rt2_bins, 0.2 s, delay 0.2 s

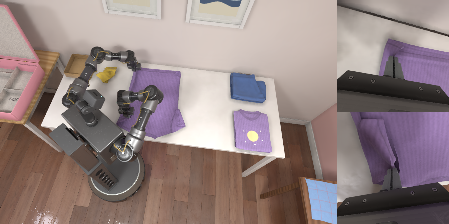R 312 40 864, 0 0 -100, 56 -83 0, 2. L 695 339 850, 35 21 -91, 56 -83 2, 2. Base. Camera -96 -660 2344, 38 29 -88, 66 -75 4

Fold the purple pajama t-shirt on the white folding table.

0 138 117 132 128 128 128 253 133 121 130 128 128 128 255 128 128 128
